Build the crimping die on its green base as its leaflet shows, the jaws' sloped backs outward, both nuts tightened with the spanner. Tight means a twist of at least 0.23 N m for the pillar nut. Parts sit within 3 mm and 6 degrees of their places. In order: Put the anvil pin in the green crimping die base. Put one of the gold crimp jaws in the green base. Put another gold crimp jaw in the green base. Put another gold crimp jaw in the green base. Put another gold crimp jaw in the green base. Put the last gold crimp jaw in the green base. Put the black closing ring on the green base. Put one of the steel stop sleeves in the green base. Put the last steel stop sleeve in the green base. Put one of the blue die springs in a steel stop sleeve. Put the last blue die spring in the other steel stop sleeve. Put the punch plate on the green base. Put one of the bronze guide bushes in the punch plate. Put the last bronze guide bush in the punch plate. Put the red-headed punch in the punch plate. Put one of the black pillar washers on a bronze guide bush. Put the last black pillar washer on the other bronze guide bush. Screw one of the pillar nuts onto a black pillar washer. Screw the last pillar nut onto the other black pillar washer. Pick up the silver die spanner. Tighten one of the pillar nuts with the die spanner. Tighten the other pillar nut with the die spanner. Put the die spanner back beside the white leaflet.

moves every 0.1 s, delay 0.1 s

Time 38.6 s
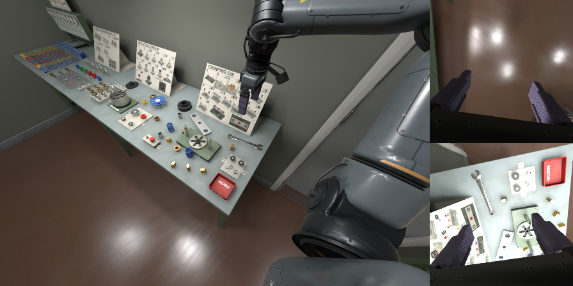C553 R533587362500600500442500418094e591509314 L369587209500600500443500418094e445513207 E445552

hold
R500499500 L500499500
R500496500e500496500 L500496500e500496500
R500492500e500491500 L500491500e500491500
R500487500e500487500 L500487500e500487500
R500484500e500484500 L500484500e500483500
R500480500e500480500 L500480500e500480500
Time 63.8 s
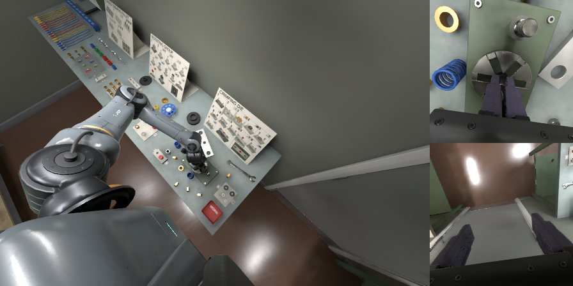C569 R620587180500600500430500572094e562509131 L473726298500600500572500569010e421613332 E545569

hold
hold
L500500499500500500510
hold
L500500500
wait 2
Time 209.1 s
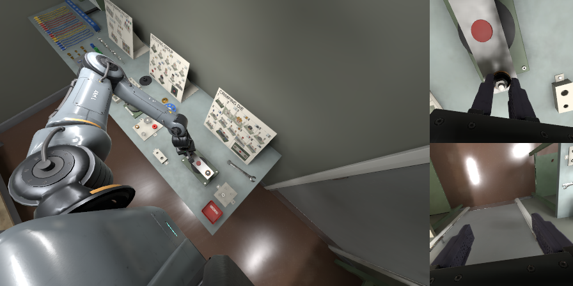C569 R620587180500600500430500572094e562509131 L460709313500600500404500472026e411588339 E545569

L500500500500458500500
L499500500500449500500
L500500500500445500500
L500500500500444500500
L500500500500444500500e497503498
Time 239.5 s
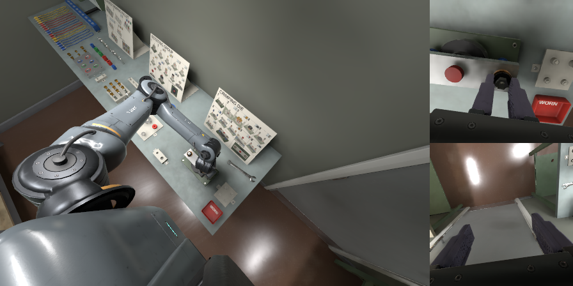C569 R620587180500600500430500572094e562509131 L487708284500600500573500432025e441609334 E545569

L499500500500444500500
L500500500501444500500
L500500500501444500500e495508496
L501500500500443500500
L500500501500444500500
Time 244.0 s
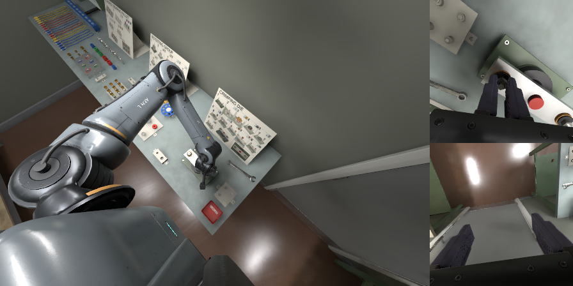C569 R620587180500600500430500572094e562509131 L487709284500600500406500535016e460592336 E545569

L499500500500500501500
hold
L500500500500498500500
L501500500500486500500
L501500500500471500500
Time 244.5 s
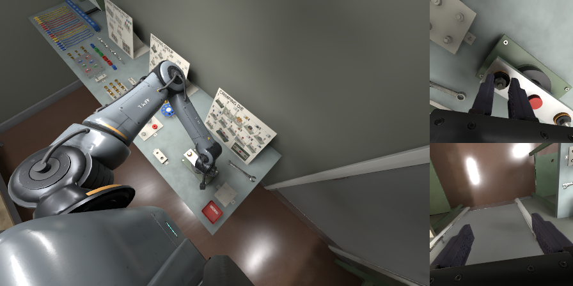C569 R620587180500600500430500572094e562509131 L487709284500600500406500535025e460592336 E545569

L501500500500458499500
L500500501500448499500
L499500500500445500500
L500500500500444500500
L500500500500444500500
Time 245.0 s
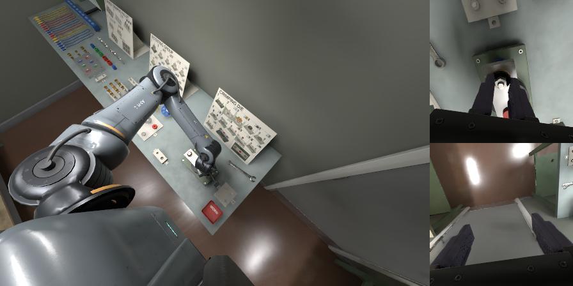C569 R620587180500600500430500572094e562509131 L487709284500600500410500456025e453598337 E545569

L500500500500444500500e489510499
L500500500500444500500
L501500500500444500500
L500500500500444500500
L500500500500443500500
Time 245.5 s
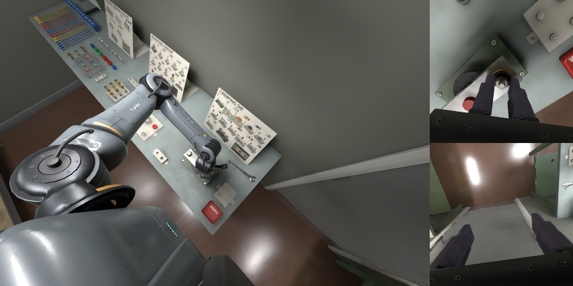C569 R620587180500600500430500572094e562509131 L487709284500600500496500400025e446604336 E545569

L500500500500444500500e491509497
L500500500501444500500
L500500500501444500500
L499501500500444500500
L500500500500444500500e492508496
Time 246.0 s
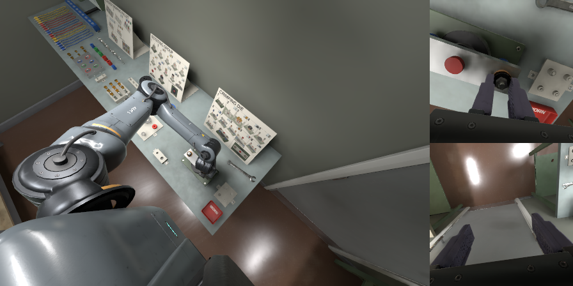C569 R620587180500600500430500572094e562509131 L487709284500600500586500449025e440610334 E545569

L500500500500444500500
L501500500500444500500
L499501500500444500500
L500500500500443500500e494507496
L500500500500443500500
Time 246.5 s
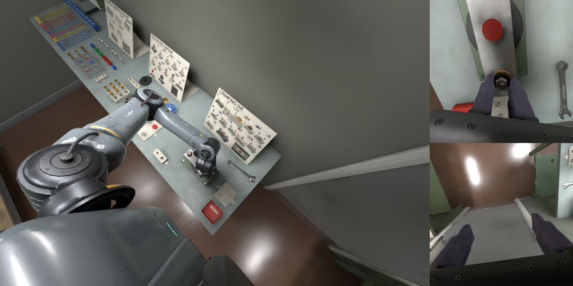C569 R620587180500600500430500572094e562509131 L487709284500600500586500551025e435615331 E545569

L501500500500444500500
L499500499500446500500
L500500500500453500500
L500500500500464500488e498504498
L500500500500480500500
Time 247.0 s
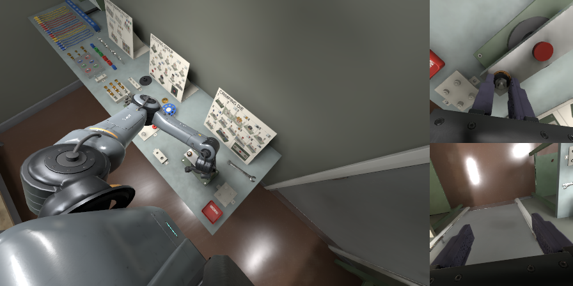C569 R620587180500600500430500572094e562509131 L487709284500600500502500600025e431619328 E545569

hold
hold
hold
hold
L500500501501502500500
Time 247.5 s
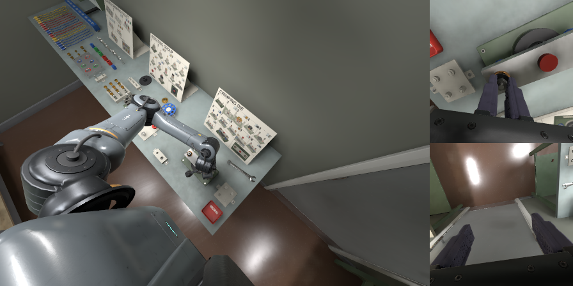C569 R620587180500600500430500572094e562509131 L487709284500600500484500599016e431619328 E545569

L500500501501514500500
L500500501500529500500
L500500500500542500500
L500500500500551500500
L500500500500556500500e508490506
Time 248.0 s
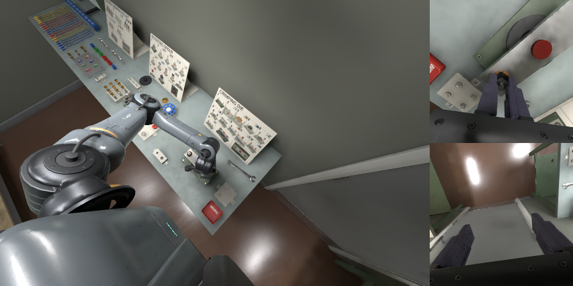C569 R620587180500600500430500572094e562509131 L487709284500600500524500597016e432618329 E545569

L500500500500557500500
L500500500500556500500
L500500499500556500500
L500500499500556500500e510490505
L500500499500556500500
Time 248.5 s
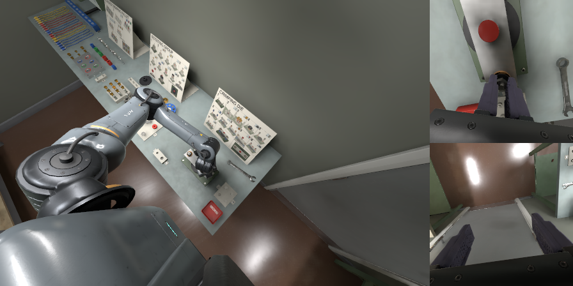C569 R620587180500600500430500572094e562509131 L487709284500600500597500526016e436614332 E545569

L499500499500556500500
L499500499500556500500
L499500499500557500500
L499500499500557500500e512489504
L498500499501556500500
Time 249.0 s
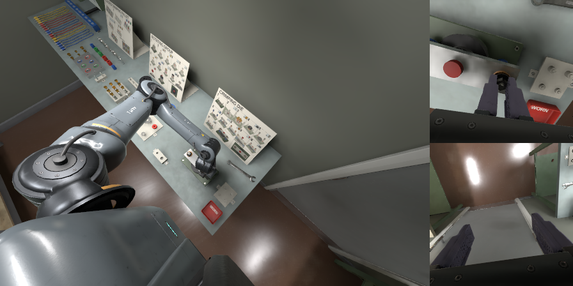C569 R620587180500600500430500572094e562509131 L488709284500600500569499427016e441609334 E545569

L498500500500556500500
L498500500500556501500
L498500500501556501500e515488502
L498500500501556501500
L498500501500556501500
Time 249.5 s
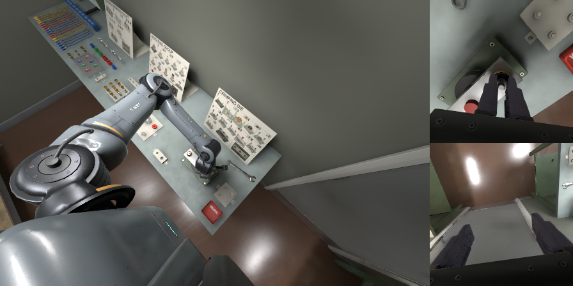C569 R620587180500600500430500572094e562509131 L488709284501600500469500405016e448602336 E545569

L498500501500557501500
L498500501500556501500
L498500501501556501500e518486501
L499500501501555500500
L499500502500547500500
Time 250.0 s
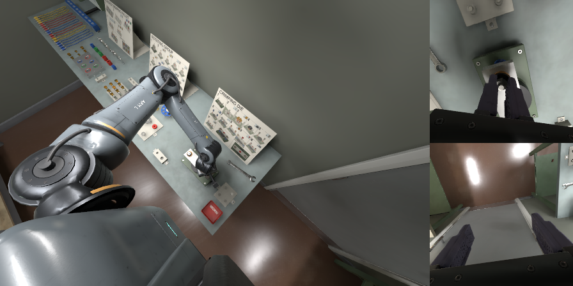C569 R620587180500600500430500572094e562509131 L487709284500600500402500482016e455596337 E545569

L499500502500536500500
L499500502501520500500
hold
hold
L500500502501500501510
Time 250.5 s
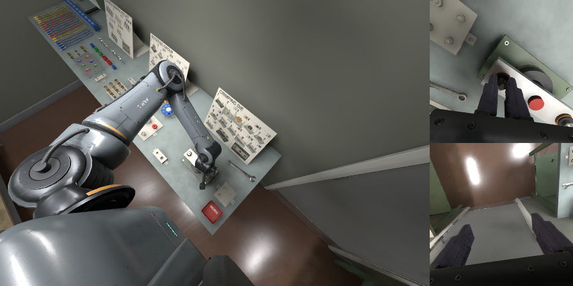C569 R620587180500600500430500572094e562509131 L487709284500600500407501536016e459592337 E545569

L500500502501500501509
L500500502500499500500
hold
L500500500500497500500
L501500499501485500500
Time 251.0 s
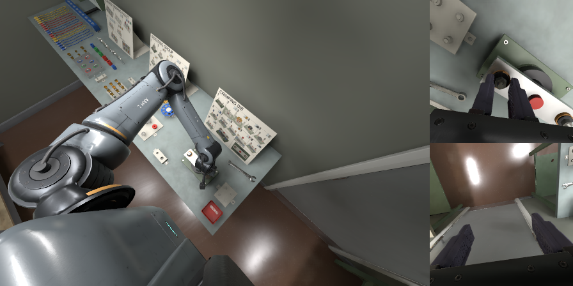C569 R620587180500600500430500572094e562509131 L487709284500600500407500536025e459592337 E545569

L500500500501471500500
L500500500500458500500
L500500500499449500500
L500500500500445500500
L500500500500444500500e487511499
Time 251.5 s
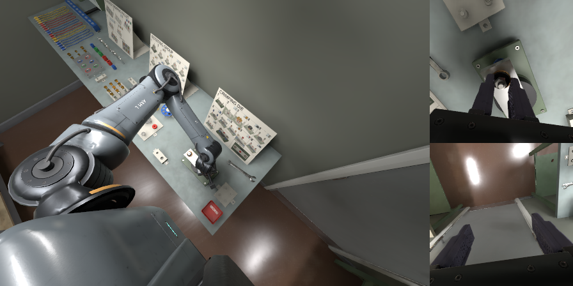C569 R620587180500600500430500572094e562509131 L487709284500600500403500476025e454597337 E545569

L500500500500444500500
L500500500500444500500
L500500500500443500500
L500500500501443500500
L500500500501444500500e491510497
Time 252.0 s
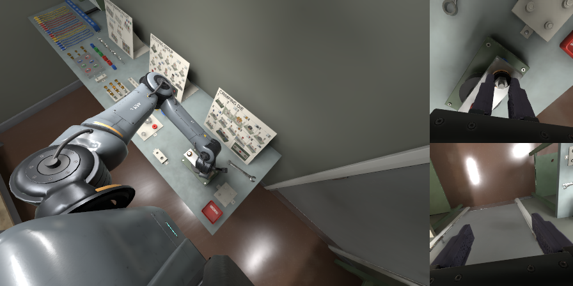C569 R620587180500600500430500572094e562509131 L487709284500600499475499403025e447603336 E545569

L500500500500444500500
L500500500500444500500
L500501500500444500500
L500501500500444500500e492508497
L500500500501444500500
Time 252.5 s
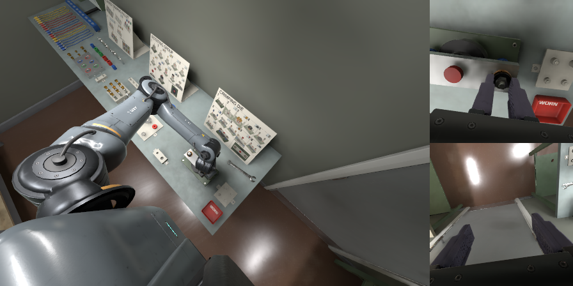C569 R620587180500600500430500572094e562509131 L487709284500600499573500432025e441609334 E545569

L501500500501444500500
L500500499500444500500
L500500500500444500500
L500500500500444500500e493507496
L500500500500444500500
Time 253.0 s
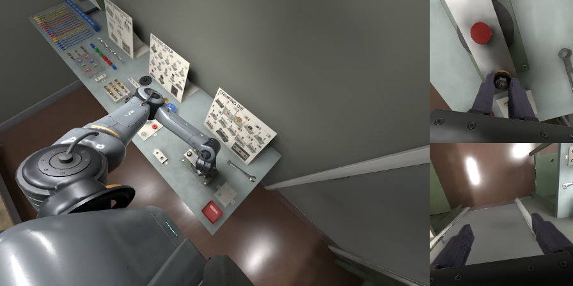C569 R620587180500600500430500572094e562509131 L487709284500600500595500532025e436614332 E545569

L499500500500444500500
L500500500500444500500
L500500500500445500500e495507496
L500500500500453500500
L500500500500464500488
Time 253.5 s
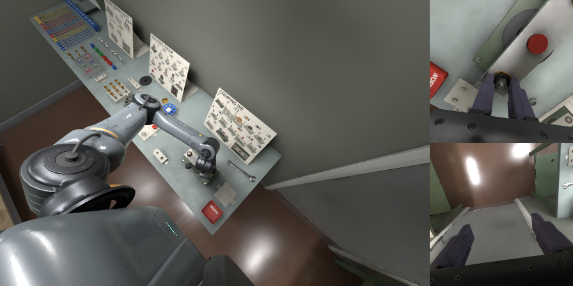C569 R620587180500600500430500572094e562509131 L487709284500600500518500598025e432619329 E545569

L500500500500480500500
hold
hold
hold
hold
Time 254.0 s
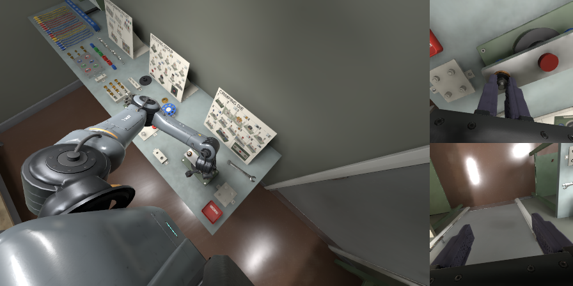C569 R620587180500600500430500572094e562509131 L487709284500600500484500599017e431620328 E545569

L500500501501502500500
L500500500501514500500
L500500500500529500500
L500500500500542500500
L500500500500552500500e507491506
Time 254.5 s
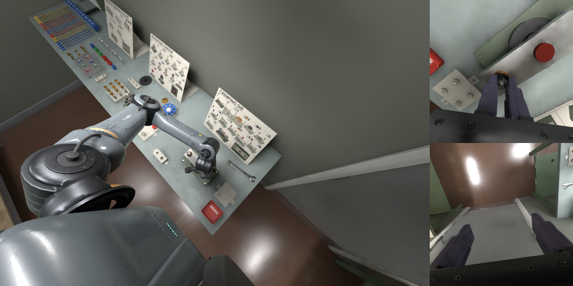C569 R620587180500600500430500572094e562509131 L487709284500600500515500599016e432619329 E545569

L500500500500556500500
L500500500500556500500
L500500500500556500500
L500500500500556500500e510490505
L499500500501556500500
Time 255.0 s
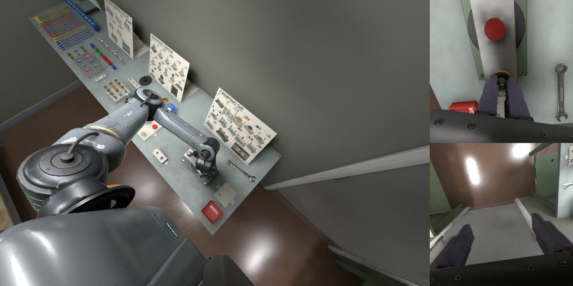C569 R620587180500600500430500572094e562509131 L487709284500600500593500536016e435615331 E545569

L499500500501556500500
L499500500500556500500
L499500500500556501500e510490505
L499500500500556501500
L499500500500556501500
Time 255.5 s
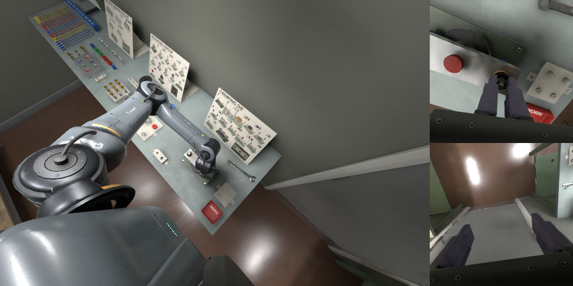C569 R620587180500600500430500572094e562509131 L487709284500600500576500435016e440610334 E545569

L499500500500557500500e511489504
L499500500500557500500
L499500500500556500500
L499500500500556500500
L499500500501556500500e515487502
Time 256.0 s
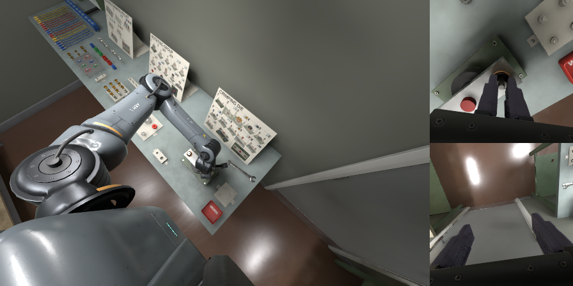C569 R620587180500600500430500572094e562509131 L487709284500600499479500402016e446604336 E545569

L499500500501556501500
L499500501500556501500
L499500501500556500500
L499500501500556500500
L499500501501555500500
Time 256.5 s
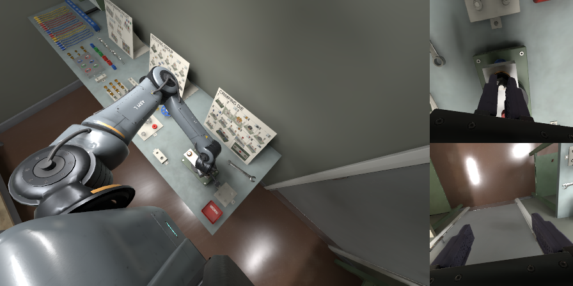C569 R620587180500600500430500572094e562509131 L487709284500600499404500471016e453598337 E545569

L499500501501547500500
L499500501501536501500
L499500501500520501500e511493498
hold
L499500501500501500500
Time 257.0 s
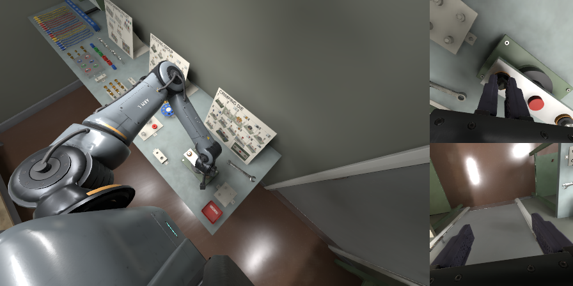C569 R620587180500600500430500572094e562509131 L487709284500600499407500535016e460592336 E545569

hold
hold
L499500501501499500509
hold
hold
hold
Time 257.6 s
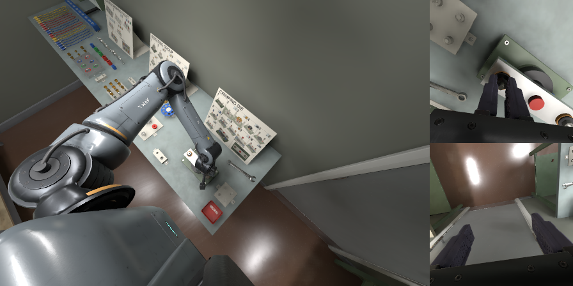C569 R620587180500600500430500572094e562509131 L487709284500600500407500536016e460592336 E545569

hold
hold
L501500499500498500500
L501500500500486500500
L500500500500471500500
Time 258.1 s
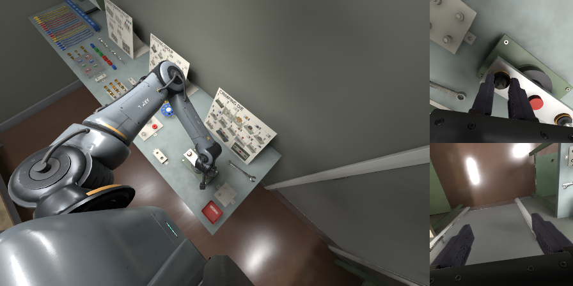C569 R620587180500600500430500572094e562509131 L487709284500600500406500535025e460592336 E545569

L500500500500457500500
L500500500500448500500
L500500500500445500500
L500500500500444500500
L500500500500444499500
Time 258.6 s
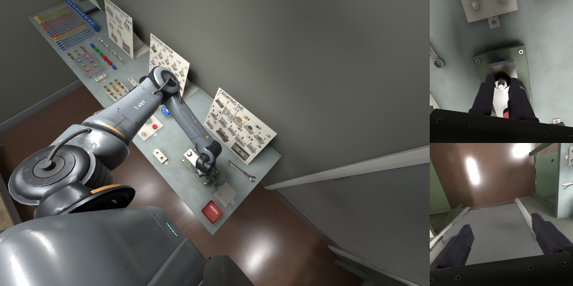C569 R620587180500600500430500572094e562509131 L487709284500600500411500455025e453598337 E545569

L500500500500444499500e487510499
L500500500500444500500
L501500500500444500500
L500501500500444500500
L499501500500444500500
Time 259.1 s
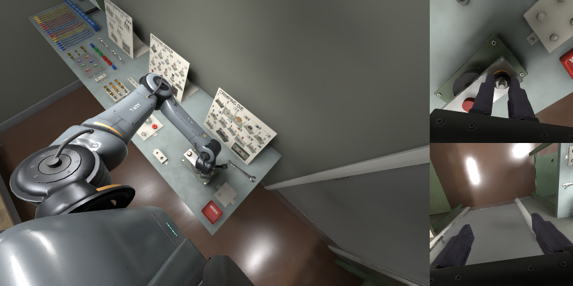C569 R620587180500600500430500572094e562509131 L487709284500600500496500400025e446604336 E545569

L500500500500444500500
L500500500500444500500e492508497
L500500500500444500500
L500500500500444500500
L500500499500443500500
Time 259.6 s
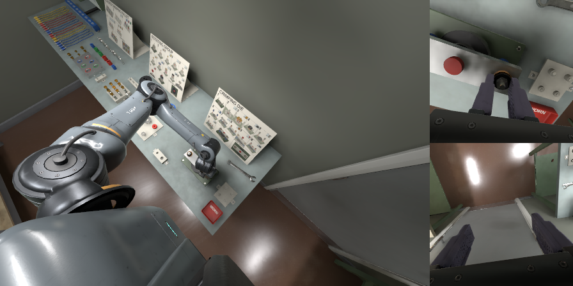C569 R620587180500600500430500572094e562509131 L487709284500600500586500449025e440610334 E545569

L500500500500444500500
L500500500500444500500e494507496
L500500500500444500500
L501500500500444500500
L500500500500444500500
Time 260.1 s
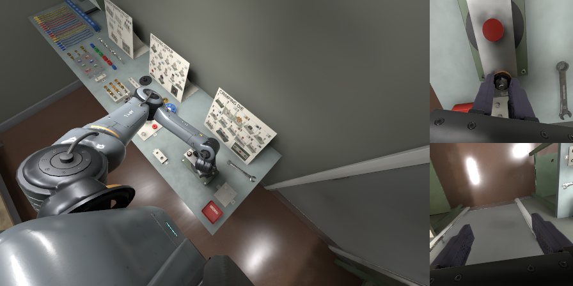C569 R620587180500600500430500572094e562509131 L487709284500600500586500551025e435615331 E545569

L500500500500444500500
L500500500500445500500e496507495
L500500500500453500500
L500500500500464500488
L499501500500480500500
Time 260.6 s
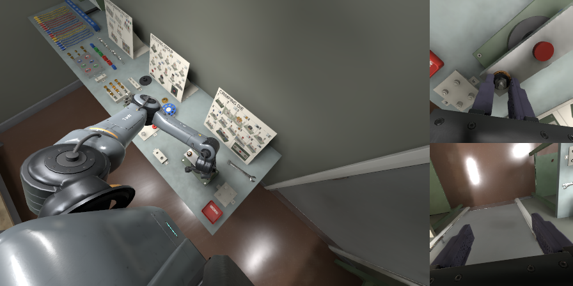C569 R620587180500600500430500572094e562509131 L487709284500600500502500600025e432619329 E545569

hold
hold
L500500501500503500500
L500500501500514500500
L500500501500528500500
